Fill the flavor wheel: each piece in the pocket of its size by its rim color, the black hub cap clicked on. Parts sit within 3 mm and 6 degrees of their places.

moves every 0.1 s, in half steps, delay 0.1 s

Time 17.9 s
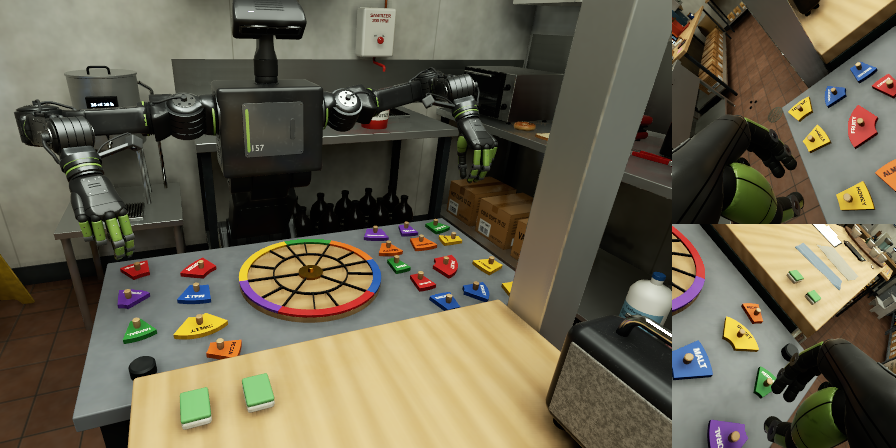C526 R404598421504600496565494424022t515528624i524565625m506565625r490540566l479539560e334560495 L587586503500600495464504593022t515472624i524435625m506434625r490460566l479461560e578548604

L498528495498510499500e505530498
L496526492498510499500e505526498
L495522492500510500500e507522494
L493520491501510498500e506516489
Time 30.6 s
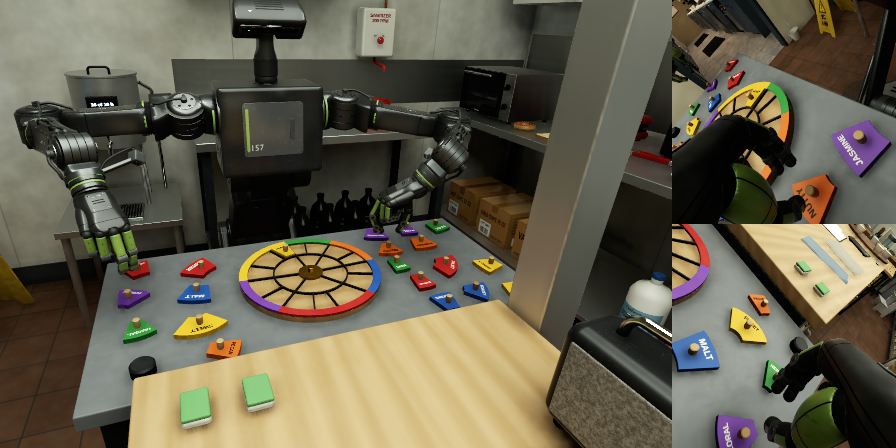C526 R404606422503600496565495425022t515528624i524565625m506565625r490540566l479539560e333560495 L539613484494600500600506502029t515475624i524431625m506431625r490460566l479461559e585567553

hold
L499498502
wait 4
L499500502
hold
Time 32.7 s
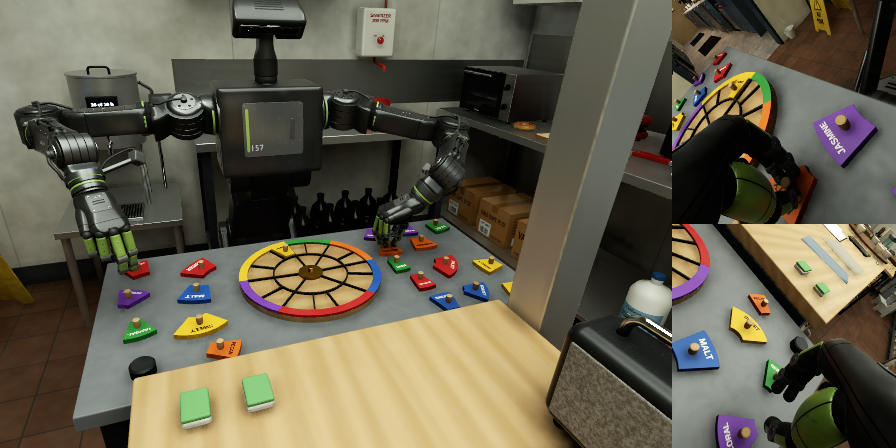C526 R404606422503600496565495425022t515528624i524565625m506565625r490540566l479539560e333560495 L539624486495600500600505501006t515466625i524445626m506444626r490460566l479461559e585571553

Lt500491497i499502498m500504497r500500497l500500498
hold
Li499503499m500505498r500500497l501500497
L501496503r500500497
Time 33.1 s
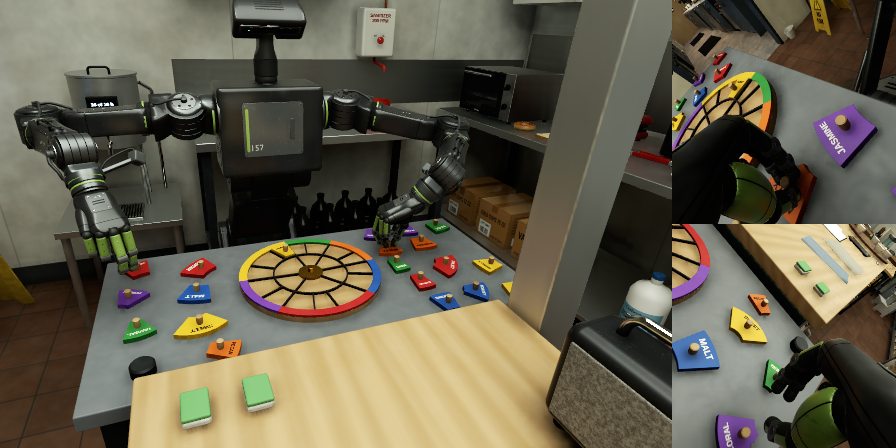C526 R404606422503600496565495425022t515528624i524565625m506565625r490540566l479539560e333560495 L539624486495600500600505501004t515464624i524447625m506444625r490460563l479460557e585571553

L501484503l501499498
L499470502500498500500r500500497l500500498
L494460498500492500500
L489458496500484500500r500499497l500500498
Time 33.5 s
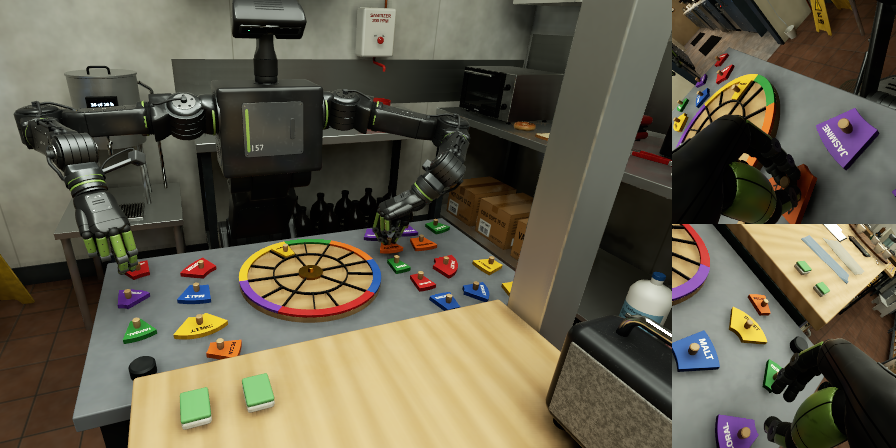C526 R404606422503600496565495425022t515528624i524565625m506565625r490540566l479539560e333560495 L539621486495600500600505502004t515464624i523447625m506444625r490460561l479460555e585570554

L480460490500468500500
L472464483500454500500e506480519
L465476480500444500500r500499498l500499498
L463490480500440500500
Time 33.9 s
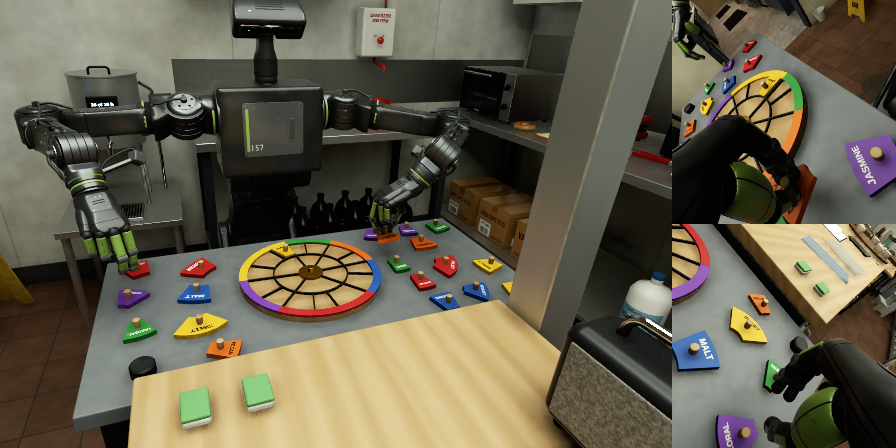C526 R404605422503600496565495425022t515528624i524565625m506565625r490540566l479539560e333560495 L534612482495600499595505530004t515464624i523447625m506444625r490459558l479460553e586566557

L463498480500440500500
L463498480498440499500t500491498m500506498r499499499l500499499
L461500479498438499500t500490497i500504498m500507497
L461500479500438500500t500489497
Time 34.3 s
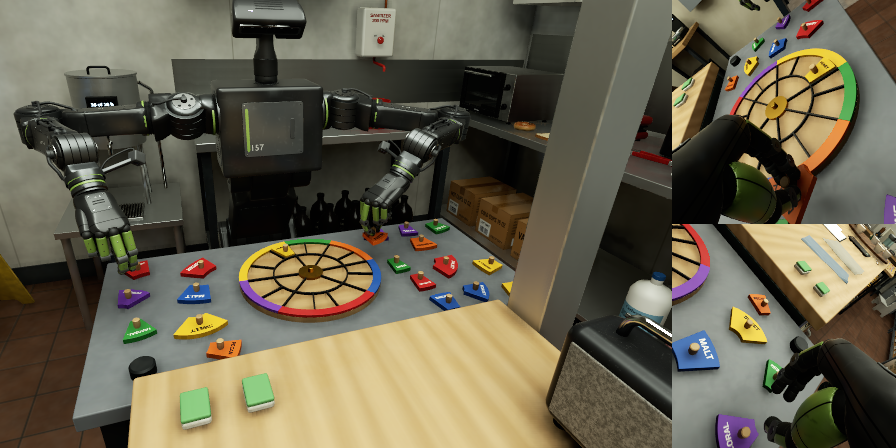C526 R404606422503600496565495425022t515528624i524565625m506565625r490540566l479539560e333560495 L527611478497600497577504564004t515464624i523447625m506444625r490458557l478459551e586565557

L461498479500438500500r500499499
L464498478500438500500i499503499
L464498478497438501500i499502499e480506433
L464496476497438501500e476506422
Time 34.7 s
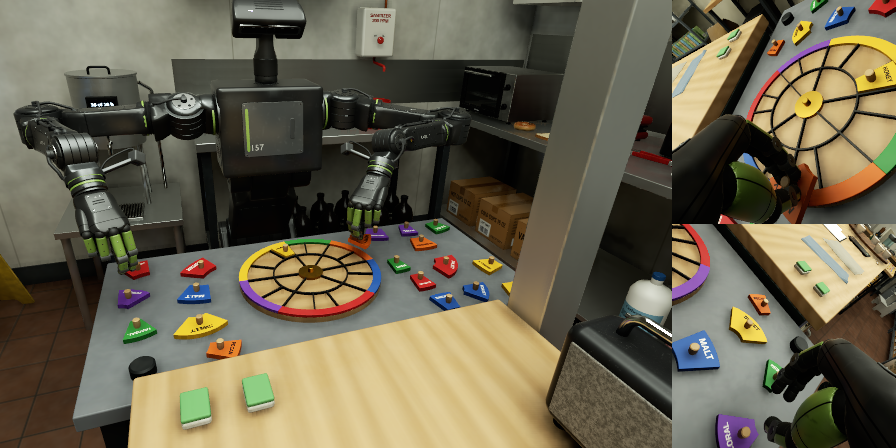C526 R404606422503600496565495425022t515528624i524565625m506565625r490540566l479539560e333560495 L518612473499600496540504592003t515464624i524448625m507444626r490457556l478458551e585566549

L464496478498438499500
L464496478500438500500
L462498477500438500500
L464498478498440499500
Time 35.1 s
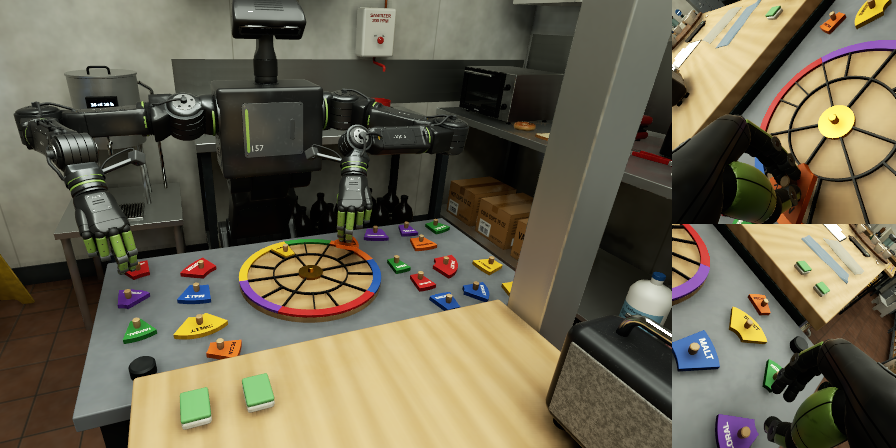C526 R404606422503600496565495425022t515528624i524565625m506565625r490540566l479539560e333560495 L509611467500600495489505599003t515464624i524447625m507444626r490457556l478458551e574569524

L465498480498442499500e429508411
L468500484501446498500t500492497i499502500e428490419
L477502487507462494500t500493498i500501500m499506497e439470436
L486508491511476489500e449468453
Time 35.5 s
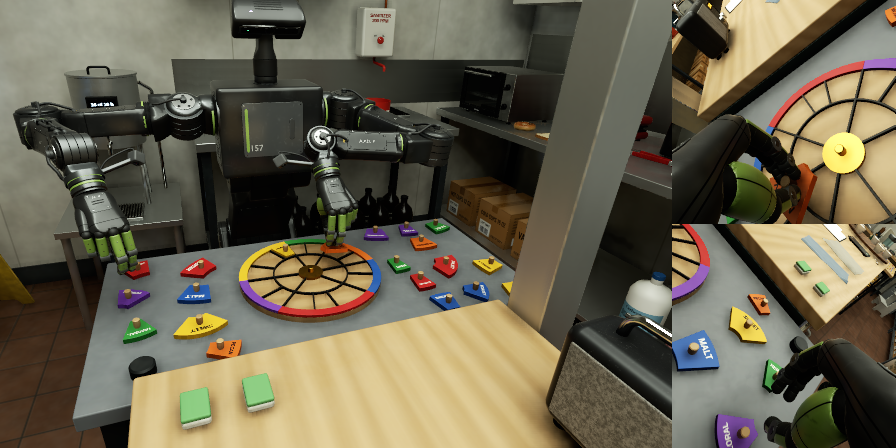C526 R404606421503600496565495425022t515528624i524565625m506565625r490540566l479539560e333561495 L501612462503600496451505587004t515464624i524447625m507444626r490457556l478458551e559567507

L495516496514488486500t499493498e463464467
L498522499516498487500e467470475
L499520502512500492500e478476483
L499512502506500496500e486484491
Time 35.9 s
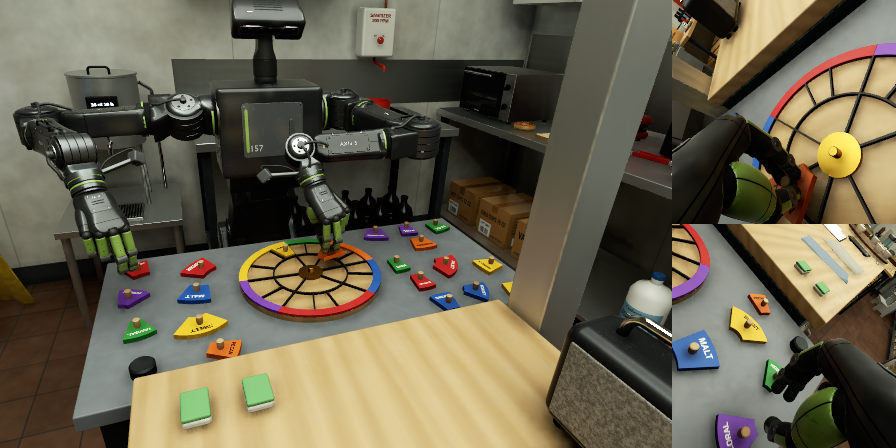C526 R404606422504600496565495425022t515528624i524565625m506565625r490540566l479539560e333560495 L500616461513599507444501583004t516464624i524447625m506444625r490457556l478458551e552560502

L501506503503500497500e494492493
Le497496497
hold
L501498503
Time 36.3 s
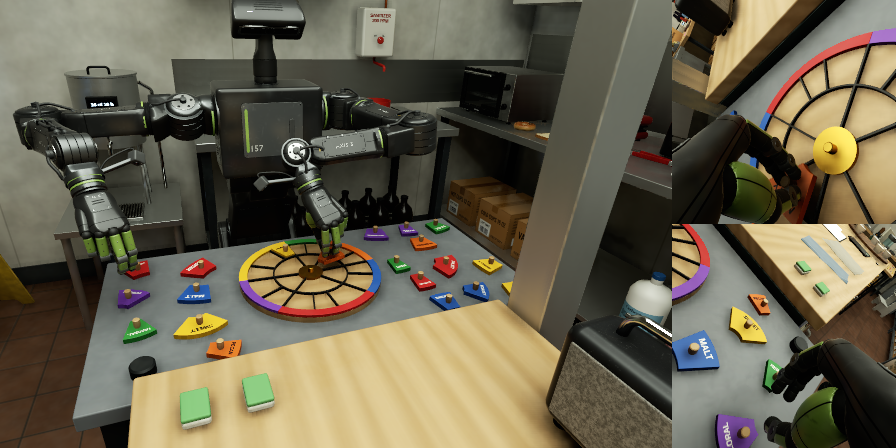C526 R404606422503600496565495425022t515528624i524565625m506565625r490540566l479539560e333560495 L500617461514599509444500583004t516464624i524447625m506444625r490457556l478458551e551559501

hold
L500502500498504499500
L499506497499508497500e495490496
Re500500500 L498510499e493484495
L500508500e497488497
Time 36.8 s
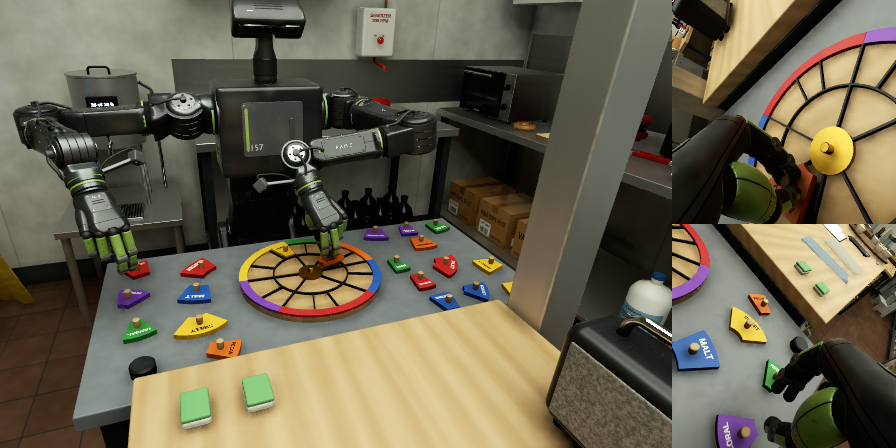C526 R404605422504600496565495425022t515528624i524565625m506565625r490540566l479539560e333560495 L500618460516598508447502585004t515464624i524447625m506444625r490457556l478458551e551559501

Re500506500 L499506502e494494498
L497498497
L495500496
L495496496497500503500
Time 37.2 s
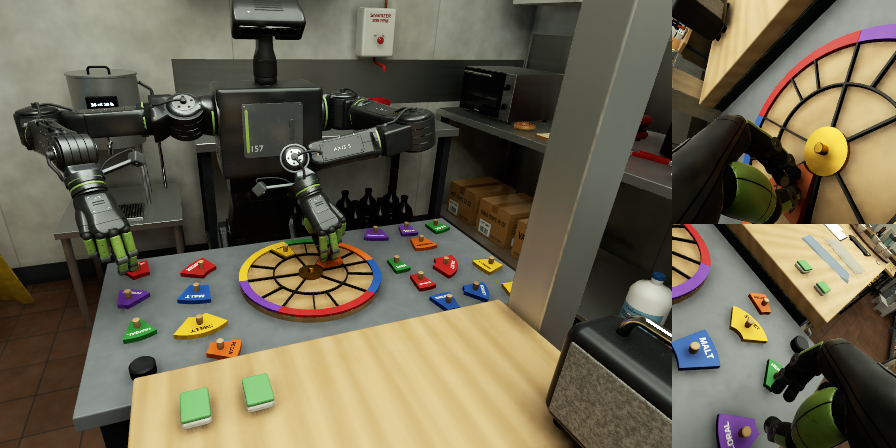C526 R404606422503600497565495425022t515528624i524565625m506565625r490540566l479539560e333561495 L499620460516598508447501585004t515464624i524447625m506444625r490457556l478458551e550557500

L501504503490500509500
L505508508481500516500
L507508509481500516500t500490497m500507497
L507508509487500512500t500489497i499501500
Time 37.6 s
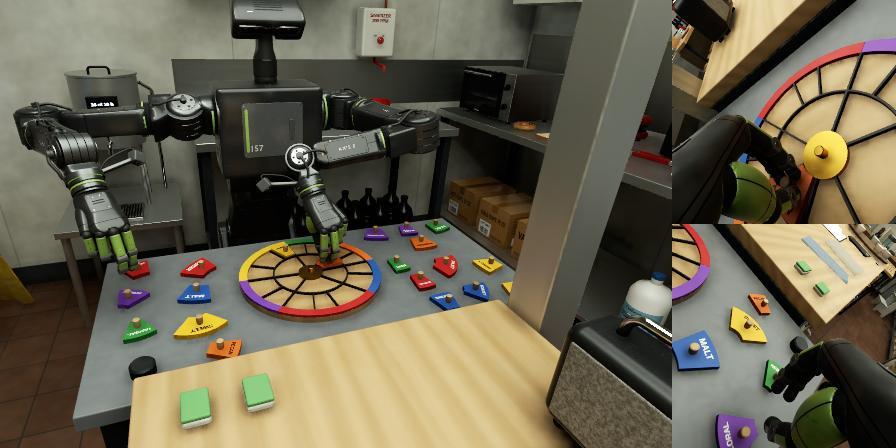C526 R404606422503600496565495425022t515528624i524565625m506565625r490540566l479539560e333560495 L499620460508600499447505585004t515464624i524448625m506444625r490457556l478458551e553558502

L504504506493500506500t500488496
Lt500489496m499508496
Li499502499
hold
L501502503t500492497m500506497
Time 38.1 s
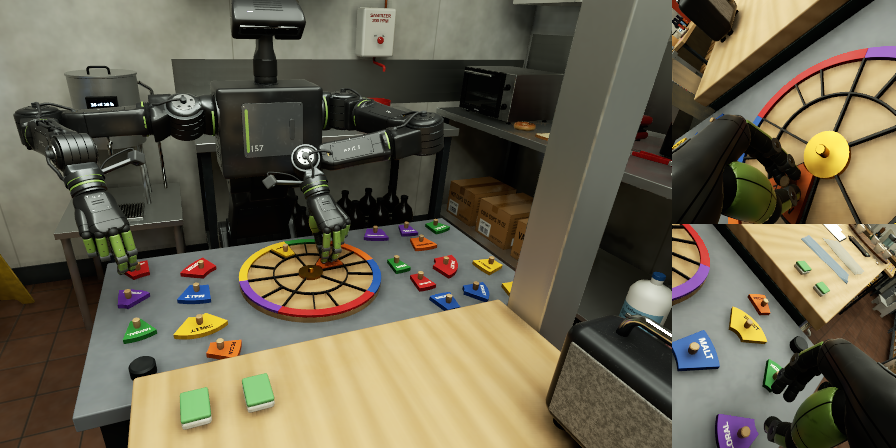C526 R404606422504600496565495425022t515528624i524565625m506565625r490540566l479539560e333560495 L499621460504600495447507584003t515464624i523447625m506444625r490457556l478458551e557560505

Lt500497499i500501500m500502499
L501500503t500501500i500499500m500499500
L501498503t500503500i500496500m500497500
L501496503t500505500i500494500m500495500
L501490503t500512500i501484500m500488499r500502504l500502504
L501480503t500510500i500487500r500501504l500501503
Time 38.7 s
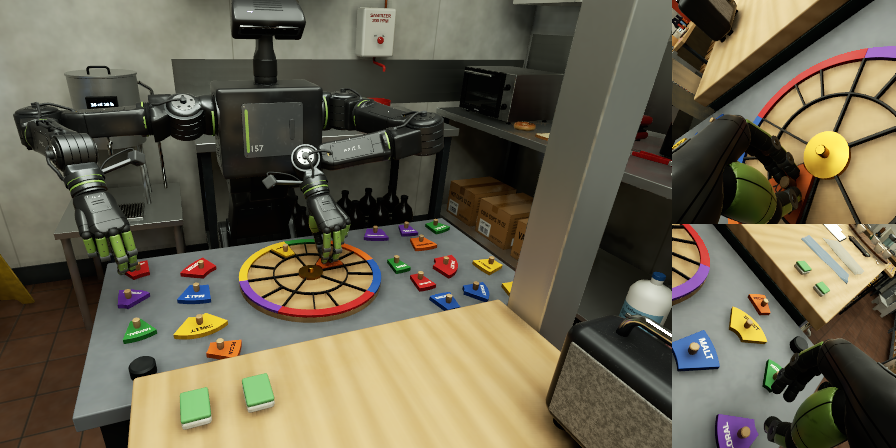C526 R404606421504600496565495425022t515528624i524565625m506565625r490540566l479539560e333560495 L499621460504600495447506584012t515468624i523442625m506440625r490457556l478458551e556560505

L501470503t500505500i500492500m500494500r500502507l501502506
L504464501
L517470500r500500504l500500503e513478511
L533482497r500500502l500500502e525482520
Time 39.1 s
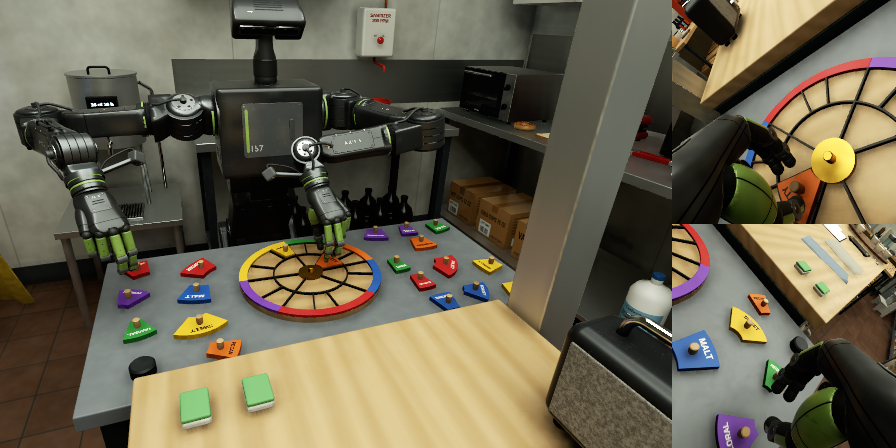C526 R404606422504600496565495425022t515528624i524565625m506565625r490540566l479539560e333561495 L500614460504600495447507584028t515475624i524432625m506432625r490459563l479461557e558556506

Re500496500 L563492492r500500502l500500502e545490540
L591498485499502502500l501501502e562496562
L608502485501502503500r500500502e566500574
L613494483
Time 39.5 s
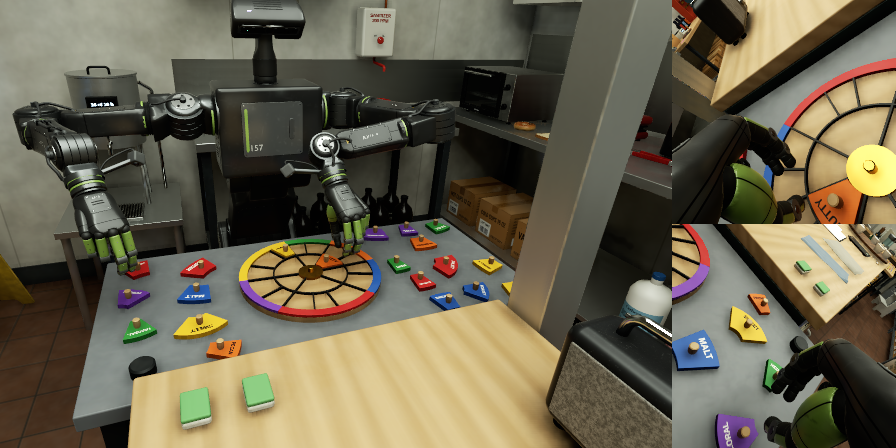C526 R404606421504600497565495424022t515528624i524565625m506565625r490540566l479539560e333560495 L512614458504600495447506585028t515475624i524432625m506432625r490459565l478461559e566555514

L615496483500502500500
L613500483
L609498483
L600498484499500502500e525500552
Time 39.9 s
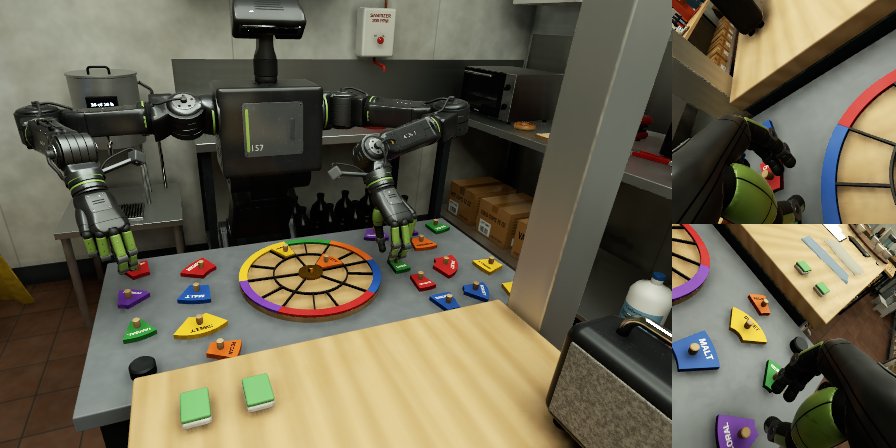C526 R404606422504600496565495425022t515528624i524565625m506565625r490540566l479539560e333560495 L537613454503600496448505585028t515475624i524432625m506432625r490459566l479461560e578555530

L570500490e516496536
L540500496
L518500498
L509498499
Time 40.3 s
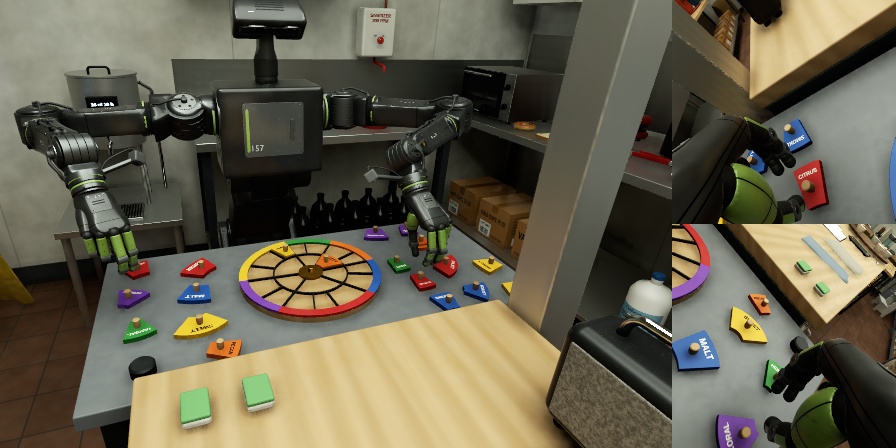C526 R404606422503600496565495424022t515528624i524565625m506565625r490540566l479539560e333560495 L553614451502600496449505586028t515475624i524432625m506432625r490459566l479461560e581555538

hold
hold
hold
L496516500500502500500t500497500i500504500m500505500
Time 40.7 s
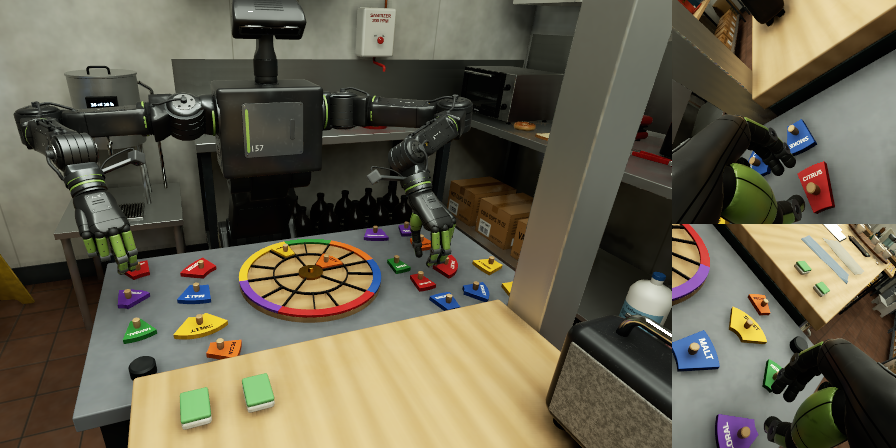C526 R404606422503600496565495425022t515528624i524565625m506565625r490540566l479539560e333560495 L554613451503600496448505585028t515475624i524432625m506432625r490459566l479461560e582555538

L493534497
L493540497t500497500i500504500m500505500
L494536498t500497500i500504500m500505500
L497526501i500504500m500505500
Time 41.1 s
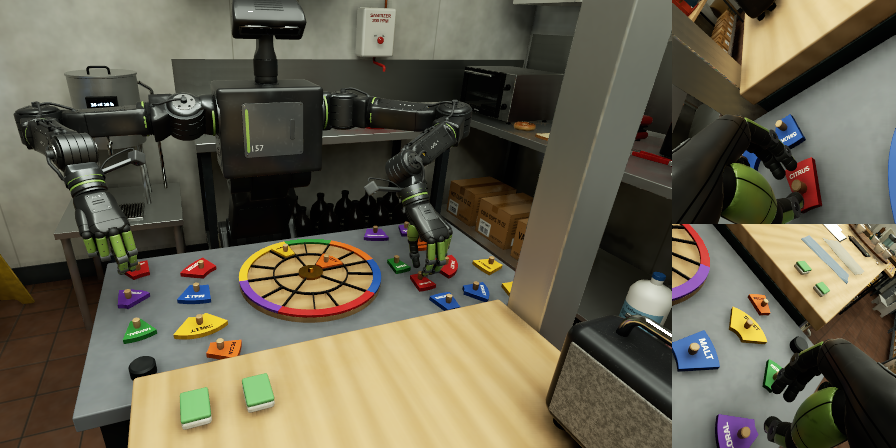C526 R404606422503600496565495425022t515528624i524565625m506565625r490540566l479539560e333560495 L553621450502600496449505586020t515472624i524436625m506437625r490459566l479461560e581558537

L499514502t500497500i500504500m500505500
Lt500497500i500505500m500505500
Lt500497500i500505500m500505500
L501498503t500497501i500505500m500505500
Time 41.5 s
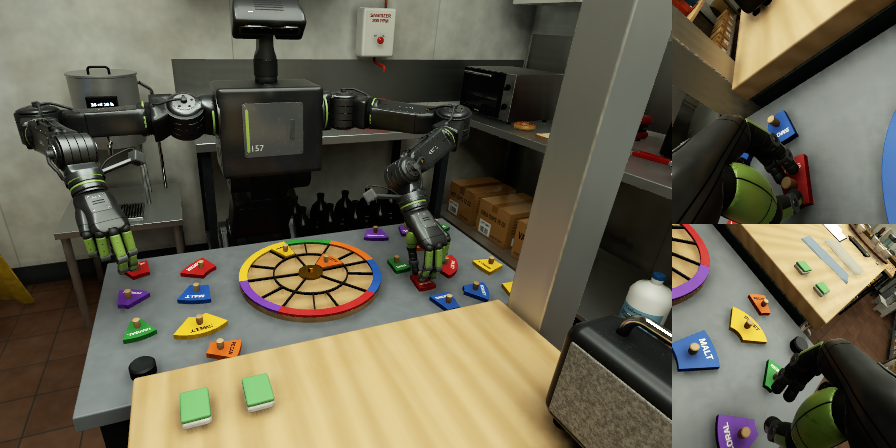C526 R404606422504600496565495425022t515528624i524565625m506565625r490540566l479539560e333560495 L553624449503600496449505586011t515468624i524441625m506443625r490459566l479461560e581560536

Lt500497501i500505500m500505500
Lt500501500i500505500m500501500
Lt500497499i500501500m500501499
Lt500492498i499502499m500503498r500500499l500500499
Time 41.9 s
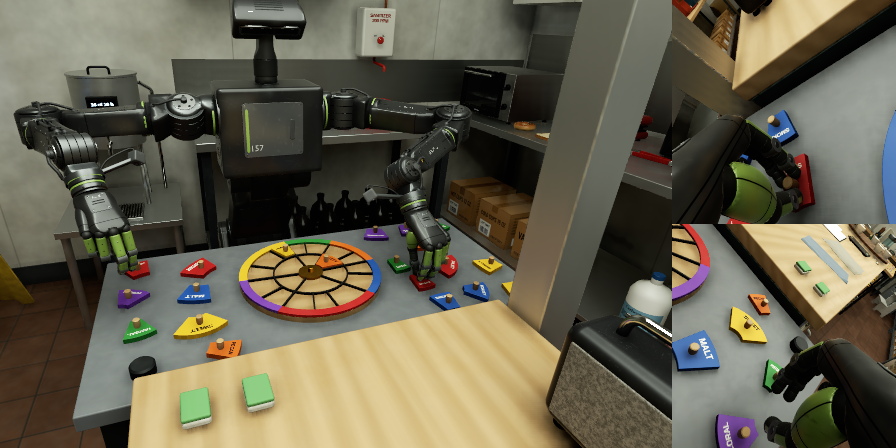C526 R404606422503600496565495425022t515528624i524565625m506565625r490540566l479539560e333560495 L553624450503600496449505586007t515468625i524446626m506446626r490459566l479461560e581560536

Lt501487496i499502498m500505497r500500497l501500497
L501496503t501490497m500504498
L501484503t500492498i499504498r500500497
L497470501r500500497l501500497
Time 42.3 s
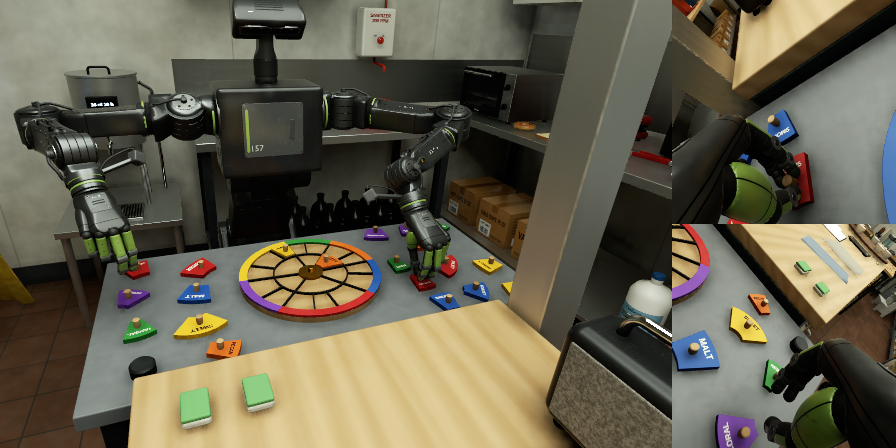C526 R404606422503600496565495425022t515528624i524565625m506565625r490540566l479539560e333560495 L553623450503600496449505586004t516465624i524445625m506447625r490459563l479461557e581560536

L487460495e496478492
L470458489500502500500e486476474
L440460473500504500500r500500497l500500498e474478450
L412464461500506500500i499505498m499504498e463484433
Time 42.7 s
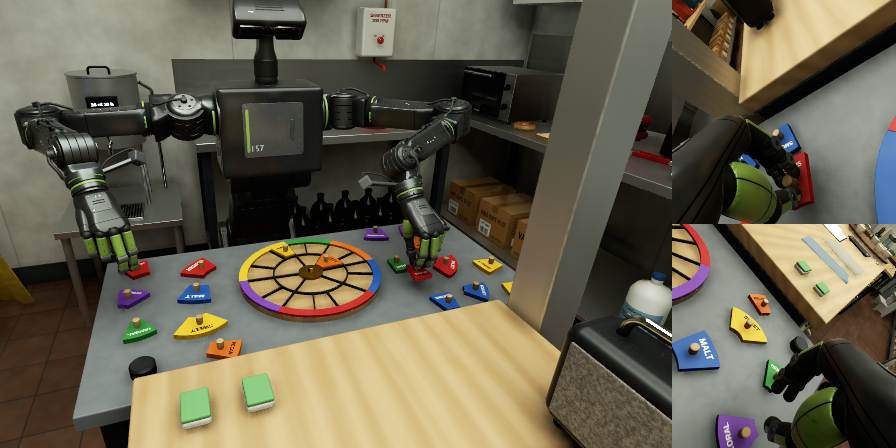C526 R404606422503600496565495425022t515528624i524565625m506565625r490540566l479539560e333560495 L548615447502600496450505586004t516465624i524445625m506447625r490460561l480461555e580556534

L398476453500506500500t500492497l500499498e449490419
L392492453500508500500m500505498r500499498e438498415
L390496452498508499500e429502416
L392498453498508499500e424500422
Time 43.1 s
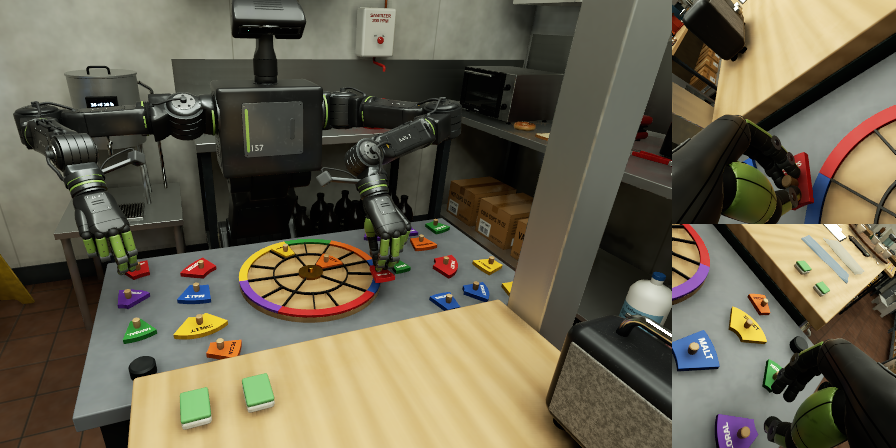C526 R404606421503600497565495425022t515528624i524565625m506565625r490540566l479539560e333560495 L525611437502600496455505589004t515465624i524445625m506448625r490459558l479460552e569554517

L395498454t501491498r499499499l500499499e422504430
L407498458497506501500m499504498e427506443
L432502470492506499500e448504463
L459508485484504496500t500490497i498506498r500499499l500499499
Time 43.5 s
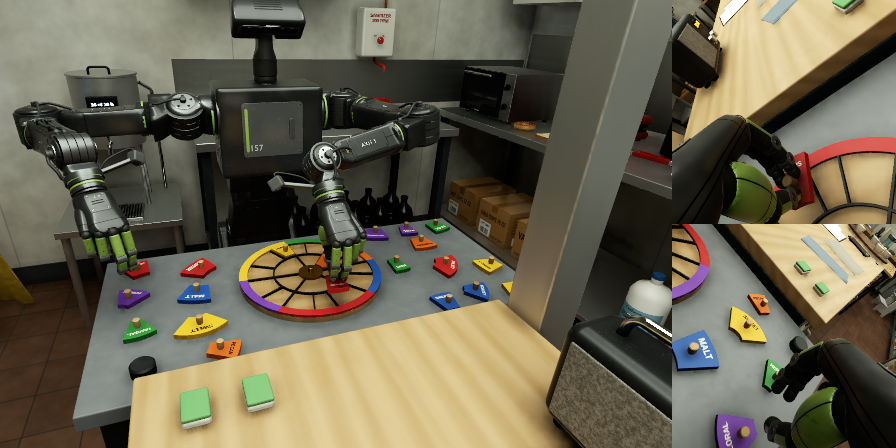C526 R404606421503600497565495424022t515528624i524565625m506565625r490540566l479539560e333560495 L502612426503600493459507591003t516465624i524445625m506448625r490458557l479459551e550555501

L482514497481502495500
L496518505481500495500r500499499
L502518505484500496500t501490497
L500512504490500498500
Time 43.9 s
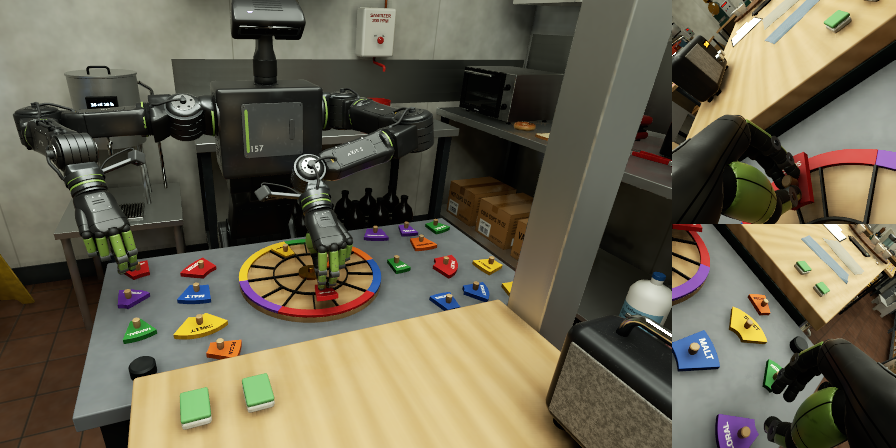C526 R404606422503600496565495425022t515528624i524565625m506565625r490540566l479539560e333560495 L500615425506598481460520590003t515465624i523445625m506448625r490457556l478458551e549557500

L500508504496500499500
hold
Lt500494498i499505498m500503499
hold
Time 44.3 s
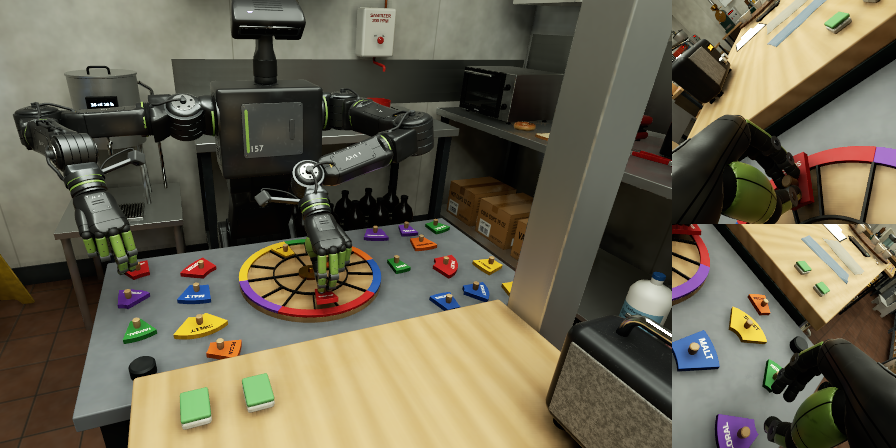C526 R404606422504600496565495425022t515528624i524565625m506565625r490540566l479539560e333560495 L500617425507597479461522589003t515465624i523445625m506448625r490457556l478458551e549559500

hold
Lt500493498l500500501
L502496501
L504496501
hold
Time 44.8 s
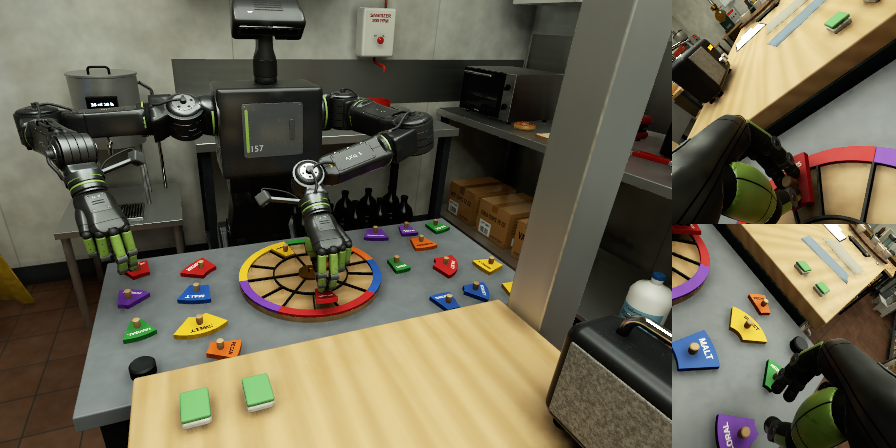C526 R404606422504600496565495425022t515528624i524565625m506565625r490540566l479539560e333560495 L500617425507597479460522589004t515465624i523445625m506448625r490457556l478458551e549559500

hold
hold
L500502506501500498500
L497508507503500497500
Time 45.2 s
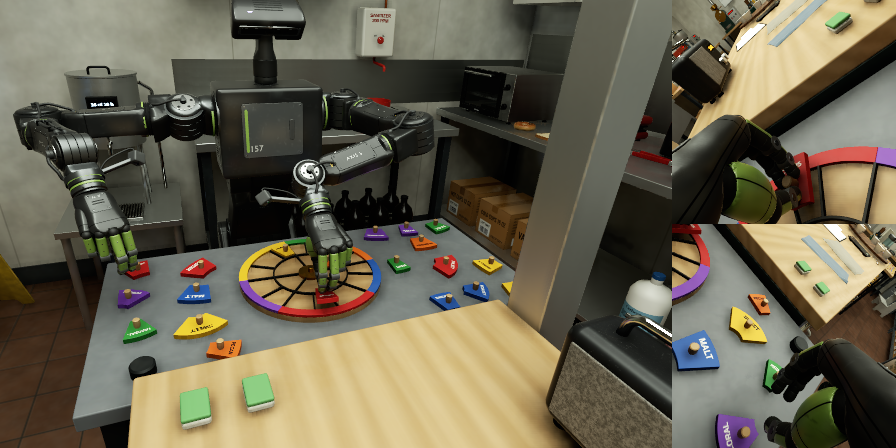C526 R404606422504600496565495425022t515528624i524565625m506565625r490540566l479539560e333560495 L500617425507597479461522589004t515465624i523445625m506448625r490457556l478458551e549559500

L498510506
L500510504
L500506506
L498500512
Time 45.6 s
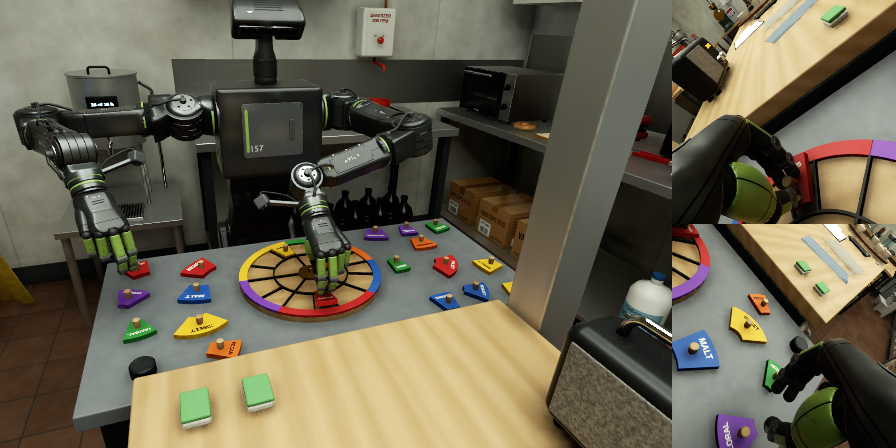C526 R404606421504600496565495425022t515528624i524565625m506565625r490540566l479539560e333560495 L499619426509598480461522589004t515465624i523445625m506448625r490457556l478458551e549560499

L499498515
L500498511502500501500
L501502503514500503500
L501506496525500507500
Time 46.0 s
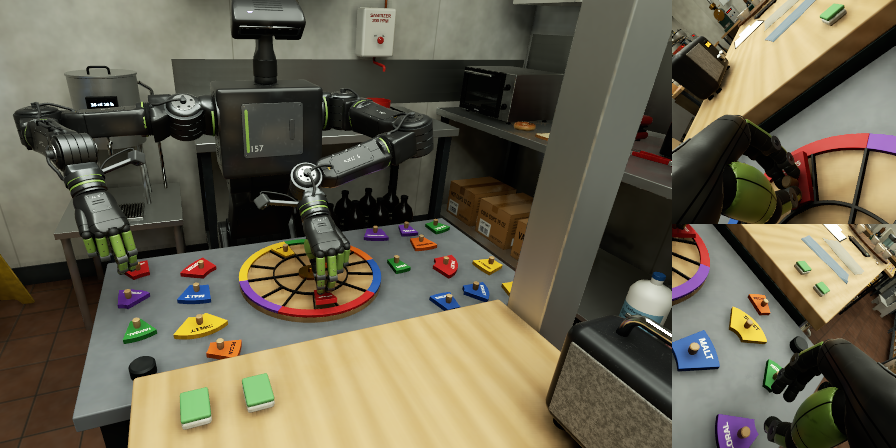C526 R404606422504600496565495425022t515528624i524565625m506565625r490540566l479539560e333560495 L499619427508598482461520590004t515465624i524445625m506448625r490457556l478458551e549560499

L502508494523500507500t500492497i499506498
L503506497515500506500t500491497i499507498m500504498e490496492
L503502499507500503500t500490497
Li498508497l500500499
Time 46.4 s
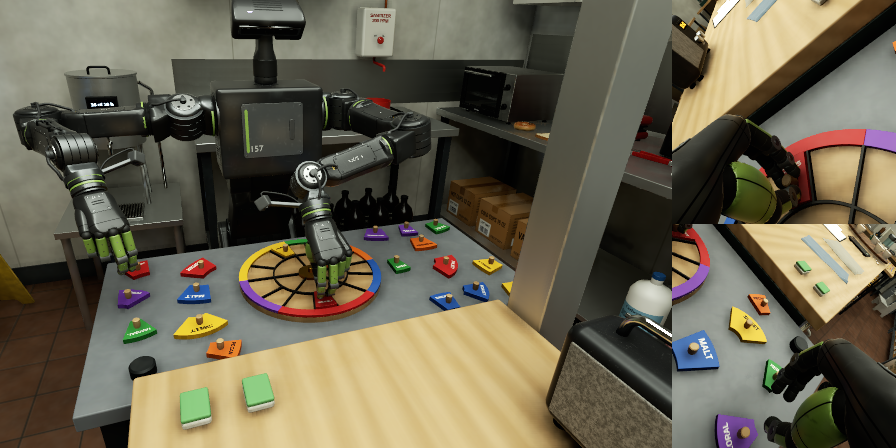C526 R404606421504600496565495425022t515528624i524565625m506565625r490540566l479539560e333560495 L499621426504600495460506591003t516464624i524445625m506448625r490457556l478458551e547559499

Lt499494498i498505498m500503499
Lt500493498i498506498
Lt500494498i499505498
L501498503t500498499i500502499m500501499
Lt500501500i500499500m500499500
L501496503t500503500i500497500m500496500
L501494503t500505500i500495500m500494500
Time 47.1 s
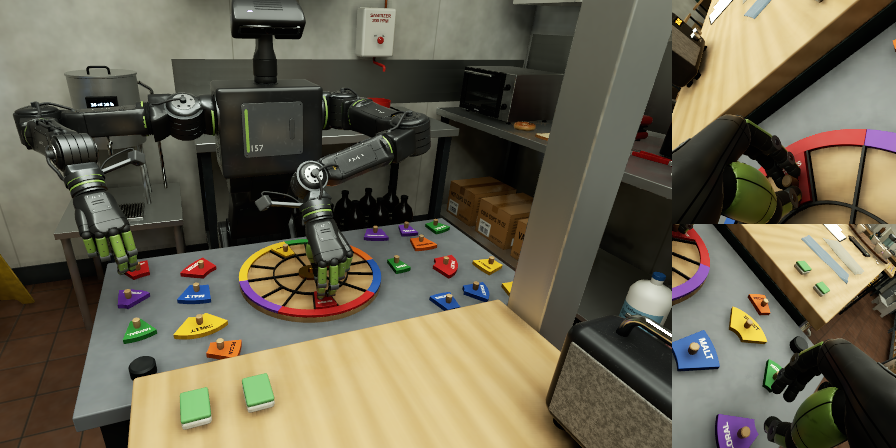C526 R404606422503600496565495425022t515528624i524565625m506565625r490540566l479539560e333560495 L499621426504600497460505592005t516466624i524444625m506447625r490457556l478458550e547559499

L501486503t500512500i500487499m500483499r500502504l501502503
L501478503t500508500i500488500m500486500r500501504l501502505
L501468503t500504500i500492500m500491500r500502507l501501504
L503464503i500498500l501501505
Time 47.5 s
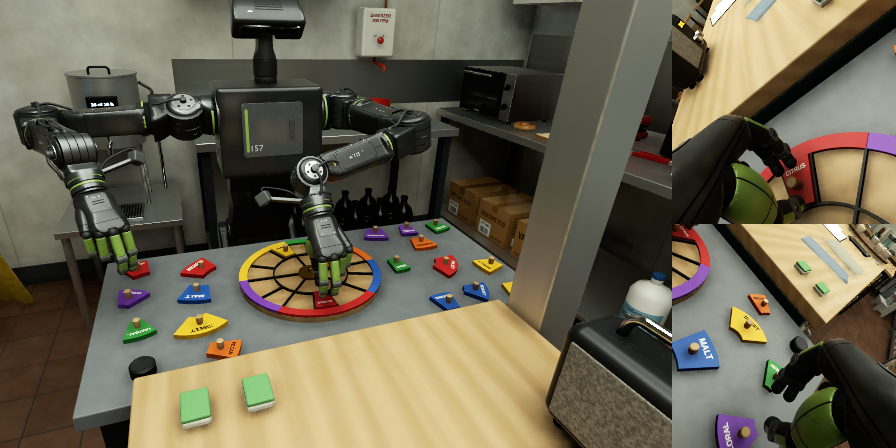C526 R404606422504600496565495425022t515528624i524565625m506565625r490540566l479539560e333560495 L499618426504600497460505592028t515475624i524432625m506432625r490459559l478460554e547558499

L516472504r500500504
L533484504r500500502l501501504
L562492504r500500502l500500502
L588496505499502502500e555492540
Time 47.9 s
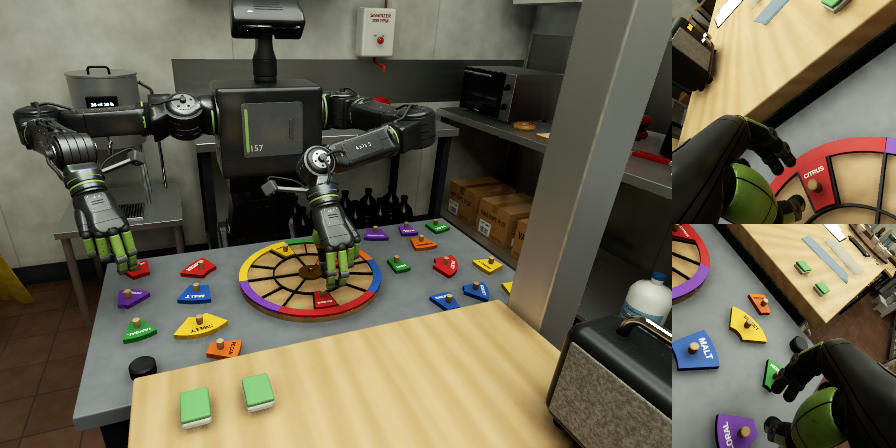C526 R404606422504600496565495424022t515528624i524565625m506565625r490540566l479539560e333560495 L507613427504600496460505592028t516475624i524432625m506431625r490459565l479461559e553555502

L607498506499504502500r500500502
L610498507
L610500507499502502500
L611498505499502502500e550502555
